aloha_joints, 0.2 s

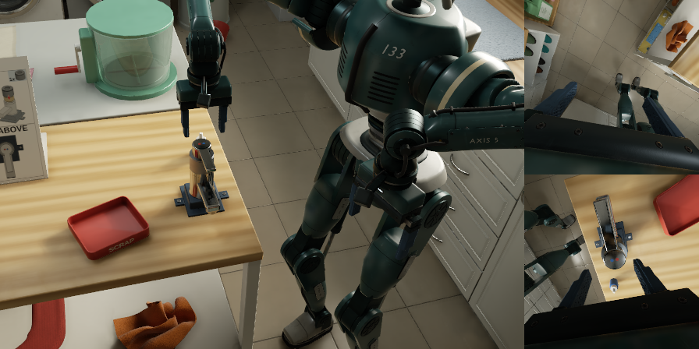R joints 110 44 -110 113 -79 79 -8, 415 -174 216, 0 0 -100, 95 -30 0, 70. L joints -18 121 24 125 117 -76 43, 346 305 287, 0 0 -100, 0 -100 0, 110. Torso joints 479. Base. Camera 950 748 1023, -46 -59 -66, -82 56 7
[-0.308, 2.114, 0.415, 2.174, 2.035, -1.331, 0.744, 1.00, 1.918, 0.774, -1.924, 1.970, -1.380, 1.384, -0.135, 0.64, 0.479, 0.000, 0.000, 0.000]

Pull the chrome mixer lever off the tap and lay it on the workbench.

[-0.308, 2.114, 0.415, 2.175, 2.035, -1.331, 0.744, 1.00, 1.865, 0.762, -1.947, 1.950, -1.430, 1.343, -0.139, 0.56, 0.479, 0.000, 0.000, 0.000]
